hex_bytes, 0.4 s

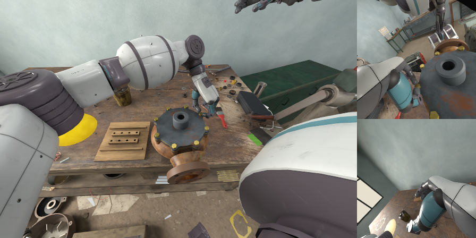R 280 52 662, -88 38 -30, -31 2 95, 84, tips 21 6 153, 30 110 155, 6 110 155. L 106 378 373, 1 100 -4, -67 3 74, 3, tips 26 -40 133, 27 -72 137, 9 -56 79. Base. Head -38 48. Camera 559, 0 74 67, 100 0 0

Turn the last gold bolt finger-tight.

8008008008008008004C480080080080080080080080080081A8078167FD802812F567F78FB8787CB6F18AA800800800800800800800800
